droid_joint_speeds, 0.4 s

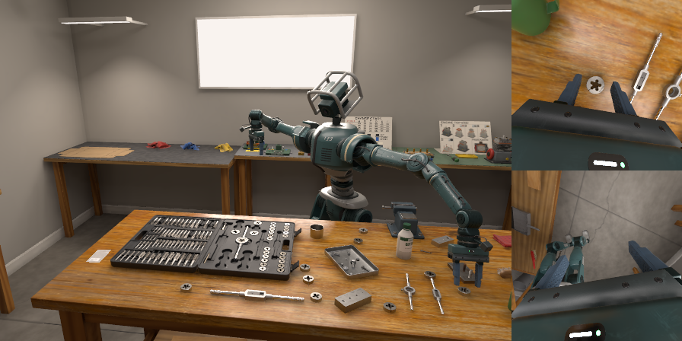R joints 137 88 -111 126 107 -109 41, 301 -368 241, 0 1 -100, 0 -100 -1, 110. L joints 38 98 -91 38 147 -49 159, 154 865 46, 20 27 -94, 82 -58 1, 54. Torso joints 452. Base. Camera 1250 1486 756, -43 -85 -29, -89 46 -1

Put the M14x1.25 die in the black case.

[0.00, 0.00, 0.00, 0.00, 0.00, 0.00, 0.00, 0.00, -0.01, -0.04, -0.10, 0.04, 0.07, 0.12, 0.00, 0.51, 0.000, 0.000, 0.000, 0.000]
